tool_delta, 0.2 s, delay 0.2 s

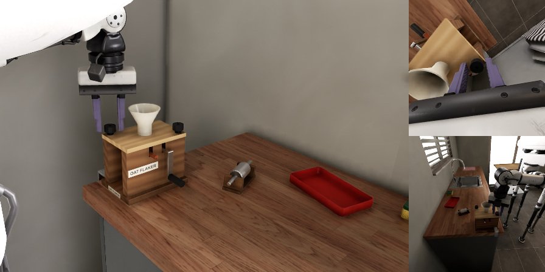R -186 303 775, 0 100 0, -97 0 -24, 34. Base. Camera 1261, 2 38 92, 100 -5 0

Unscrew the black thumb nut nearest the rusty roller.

R500500500501501576466 B500500500
